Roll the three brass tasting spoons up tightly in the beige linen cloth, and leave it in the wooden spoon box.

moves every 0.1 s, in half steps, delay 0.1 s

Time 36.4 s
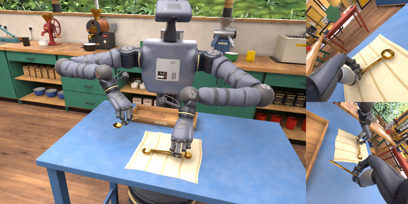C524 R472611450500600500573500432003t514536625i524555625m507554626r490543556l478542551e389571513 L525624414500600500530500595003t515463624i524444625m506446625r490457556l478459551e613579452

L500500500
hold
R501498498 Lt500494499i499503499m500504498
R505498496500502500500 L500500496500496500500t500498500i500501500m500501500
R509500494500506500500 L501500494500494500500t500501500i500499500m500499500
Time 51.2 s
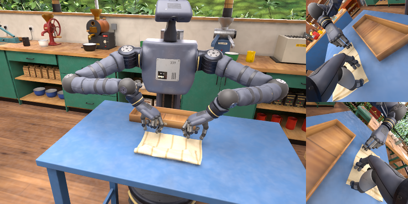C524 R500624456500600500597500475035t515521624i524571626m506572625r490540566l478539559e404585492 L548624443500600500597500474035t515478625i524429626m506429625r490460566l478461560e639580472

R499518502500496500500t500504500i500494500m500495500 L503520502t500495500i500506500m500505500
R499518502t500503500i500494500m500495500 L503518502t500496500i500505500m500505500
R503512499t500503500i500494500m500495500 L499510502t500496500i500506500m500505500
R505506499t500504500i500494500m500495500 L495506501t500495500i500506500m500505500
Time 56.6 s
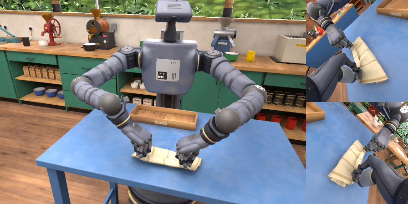C524 R491622409500600500597500476000t515536625i524546624m507548626r490543556l478542551e421583475 L532622397500600500597500475000t515462626i524453625m508451627r490457556l478458551e603579448

hold
hold
hold
R496496500t502514496i498497499m498496497 L504496498t501485495i498504499m498506497l500500501
R491492499t501498499i502513503m500512501r500499502l500499501 L506494494t500501499i502487503m500490500r500501503l501501503
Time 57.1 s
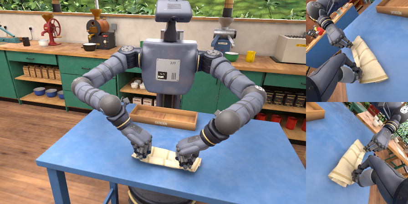C524 R491623409500600500597500476000t515536625i524546624m507548626r490543556l478542551e421583475 L532623397500600500597500475000t515462626i524453625m508451627r490457556l478458551e603579448

R488482497t500477501i503533504m500531502r500498506l501498505 L508484491t500524500i503470503m501469501r500501504l501503504
R488474497t500466500i502539502m500540500r500498509l501498508 L507474492500498500500t500535499i500459500m500460499r500502508l501502507
R494476499500504500500t500469500i499532499r500498507 L505476496500492500500t500533499i499469498m499469498r500501504l500501503
R499484502500510500500i497515497m499517498r500499505 L503484502500486500500i497482497m498484497l500500502
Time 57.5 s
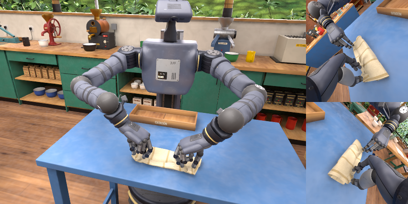C524 R489619408500600500597500476050t515513626i526578629m507580627r490541563l479539557e420581475 L533619395500600500597500476052t515486626i526420627m508418627r490459562l479461556e604577448

R502486504500518500500i498509497l500500502 L502486504500474500500m499495499r500500502l500500502
R501486505500526500500e478484513 L504486505500466500500l500500502
R499490509500534500500e475484515 L506492509500462500500
R498494511500538500500e475492518 L507496511500460500500r500500502l500500501e543490517
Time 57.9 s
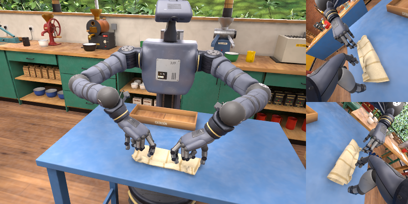C524 R489616409500600500593500464072t515503625i524589626m506590626r490540566l479539559e418579477 L534616395500600500600500493073t515497624i524409625m507409625r490459564l478461558e609577450

R500500512500540500500 L509500512500460500500
R499502513500540500500 L509498512500460500500r500501501
R499500513500540500500 L509500512500460500500
R499498513500540500500 L511500513500460500500
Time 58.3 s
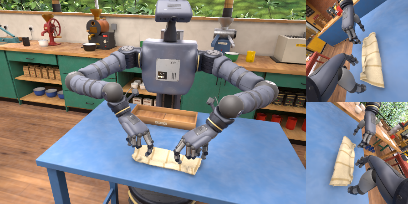C524 R489616412500600500577500436073t515502625i524591625m506591626r490540566l479539560e412578481 L536616398500600500597500526074t515497624i523409625m507409625r490460566l478461559e619575455

R501500514500540500500 L511500513500460500500
R499500513500540500500 L511500513501460503500
R499500513500540500500 L510500515501460503500
R501500514501540498500 L510500515500460500500
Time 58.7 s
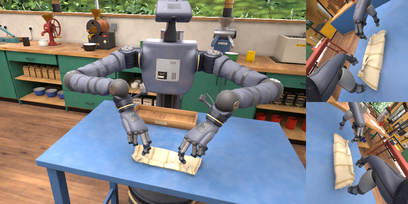C524 R489616414500600500558500419073t515502625i524591625m506591626r490540566l479539560e411578482 L538616401500600500587500550074t515497624i523409625m507409625r490460566l478461559e624574457

R501500514501540498500 L509500512501460498500
R499500513500540500500 L509500512500460500500
R499500513500540500500 L509500512500460500500
R499500513500538500500e511498490 L509502512502460501500
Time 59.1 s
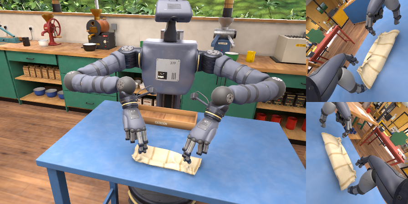C524 R488616417500600500528500404073t515502625i524591625m506591625r490540566l479539560e412579481 L540616404500600499566501575074t515497624i523409625m507409625r490460566l478461559e628574460

R500500512502538501500e517494484 L508506510502460501500
R500500512502540501500 L505512508501462498500
R501506510500538500500 L501520505501468498500e488506493
R499514506500534500500 L501526503500474500500e491506495
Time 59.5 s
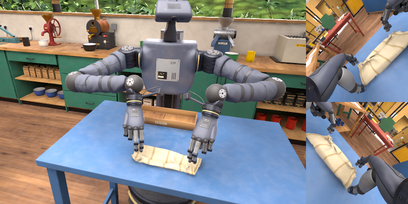C524 R488616420500600500499500400073t515502625i524591625m506591625r490540566l479539560e415579478 L542618406500600500542500591074t515497624i523409625m507409625r490460566l478461559e626575459

R500522504500526500500 L501522503500484500500
R500526504502518501500 L501516503
R501522503502510501500
R500514500 L500502500500500500500
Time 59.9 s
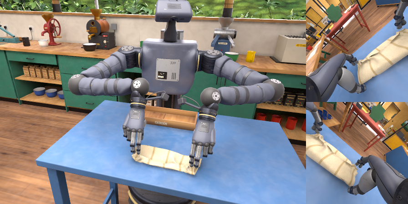C524 R488620421500600500483500401073t515502625i524591625m506591625r490540566l479539560e418581477 L542621406500600500533500594074t515497624i523409625m507409625r490460566l478461559e626576459

R500506500 L500500500
hold
hold
R500504500497500501500 L500502500t500495500i500505500m500504500
